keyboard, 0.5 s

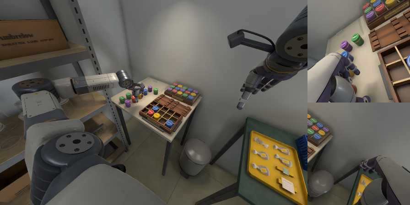R 301 208 275, 0 100 0, 64 0 77, 96, tips 15 -12 123, 21 106 124, 4 106 125, -13 107 122, -28 104 102. L -100 452 579, 0 100 -1, -44 -1 -90, 33, tips 15 -14 124, 15 -80 125, 6 -44 74, -10 -40 66, -22 -39 60. Base. Camera 544, 0 65 76, 100 0 0

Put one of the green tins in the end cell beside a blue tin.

L> a68 w66 q20
